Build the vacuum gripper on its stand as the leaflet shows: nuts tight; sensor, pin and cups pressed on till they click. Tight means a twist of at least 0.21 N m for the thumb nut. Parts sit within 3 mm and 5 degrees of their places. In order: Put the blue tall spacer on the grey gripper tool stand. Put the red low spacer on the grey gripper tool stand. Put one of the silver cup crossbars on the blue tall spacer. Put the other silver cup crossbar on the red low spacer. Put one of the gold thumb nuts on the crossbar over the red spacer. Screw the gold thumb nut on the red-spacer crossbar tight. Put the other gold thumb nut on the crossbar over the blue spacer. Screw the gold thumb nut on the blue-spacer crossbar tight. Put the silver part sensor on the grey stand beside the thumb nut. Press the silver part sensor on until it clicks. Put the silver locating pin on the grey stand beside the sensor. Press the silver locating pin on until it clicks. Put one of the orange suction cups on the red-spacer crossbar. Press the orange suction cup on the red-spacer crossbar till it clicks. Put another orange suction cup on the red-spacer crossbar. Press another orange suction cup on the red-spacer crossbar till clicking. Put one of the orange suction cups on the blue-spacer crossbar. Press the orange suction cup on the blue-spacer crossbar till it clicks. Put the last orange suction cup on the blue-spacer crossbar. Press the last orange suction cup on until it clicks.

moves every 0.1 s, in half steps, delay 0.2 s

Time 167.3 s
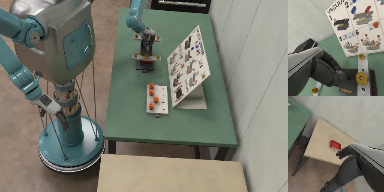C547 R435766456500600500588500452096t515488623i521606624m504606625e371668496 L535802632500600500423500436015t515468624i521438626m504439626e516735686

Lt500493498i500506498m500503499
Lt500498500i500503499m500501499
Lt500499500
L502502499t500502500
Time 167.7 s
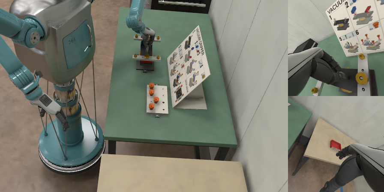C547 R435766456500600500588500452096t515488623i521606624m504606625e371668496 L535802632500600500423500436003t515462624i521445625m504444625e516735686

L502504499t500497499i500502500m500501500
L500510500t501493497i500505498m500503499
L498516501t501491497i499506498m500504499
L498522501
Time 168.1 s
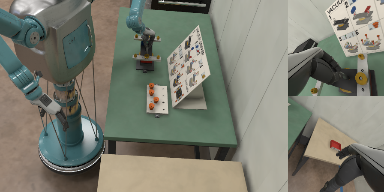C547 R435766456500600500588500452096t515488623i521606624m504606625e371668496 L535802632500600500423500436002t515462624i521445625m504444625e516735685

L500524500
L500526500m501505498
L498528501t500493498
Lm501504498
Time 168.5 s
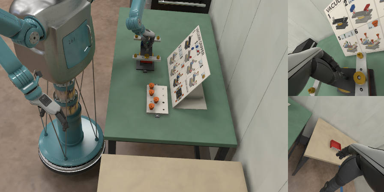C547 R435766456500600500588500452096t515488623i521606624m504606625e371668496 L535805632501600500423501436000t516461623i521447624m503444625e516736685

hold
hold
L498510501t500496499i500502499m500503499
L498500501t499500500i500500501m500500501
L498500501t500501500i500499500m500499500
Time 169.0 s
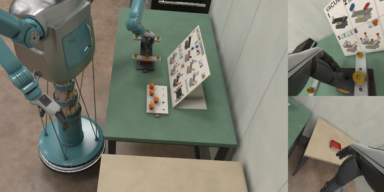C547 R435766456500600500588500452096t515488623i521606624m504606625e371668496 L535806632501600500423501436001t516461623i521447624m503443625e516737685

L498498501t500502500i500498500m500498500
L498482501t500502500i500497500m500497500
L502464499t500503500i500497500m500497500e500480504
L502450487t500509500i500489500m500491499e508474493
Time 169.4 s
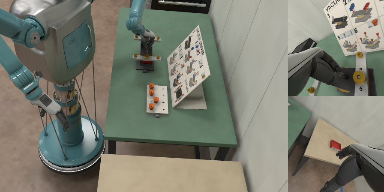C547 R435766456500600500588500452096t515488623i521606624m504606625e371668496 L535805632500600500423500436004t516462623i521446625m503442626e516737685

L503446470t500515501i500484501m501487500
L509464439t500519501i500480501m501483500
L515490410e547488405
L515514396e548480388
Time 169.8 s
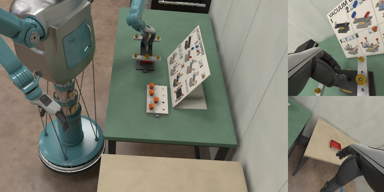C547 R435766456500600500588500452096t515488623i521606624m504606625e371668496 L535797630500600500423500436015t515468624i521439625m503436625e518733683

L517528398e538476383
L514538401e525494388
L514546406
L512556410
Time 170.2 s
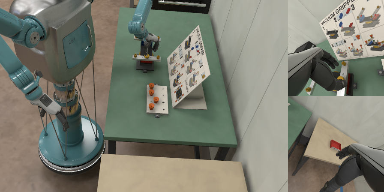C547 R435766456500600500588500452096t515488623i521606624m504606625e371668496 L538797609500600501423500436048t515484624i521422626m504421626e527729661

L512562414
L512572421
L510580434
L506576459
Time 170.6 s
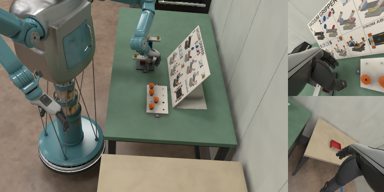C547 R435766456500600500588500452096t515488623i521606624m504606625e371668496 L541807592500600501423500436048t515485624i521422626m504421626e528735640

L503562482
L501536495
L500514500
hold
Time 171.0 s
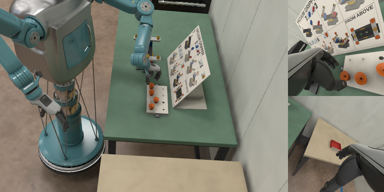C547 R435766456500600500588500452096t515488623i521606624m504606625e371668496 L542823580500600501423500436048t515485624i521422626m504421626e525744628

hold
L500514500t500496500i500503500m500503500
L500528500t500491500i500509500m500509500
L500530500t500487500i500513500m500512500
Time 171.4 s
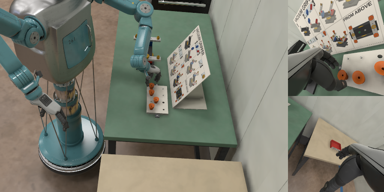C547 R435766456500600500588500452096t515488623i521606624m504606625e371668496 L542825580500600500423500436048t515485624i521422626m504421626e524745628

L500522500t500488500i500511500m500512500
L500514500t500493499i500505499m500503499
Lt501484495i500510496m500504497
Lt502475490i500516494m500507496
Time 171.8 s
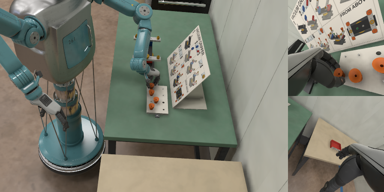C547 R435766456500600500588500452096t515488623i521606624m504606625e371668496 L542830579500600500423500436026t515474625i521433626m504432626e523748627

Lt502475490i499516494m500509497
Lt502475491i499517494m500510497
hold
Li499518494
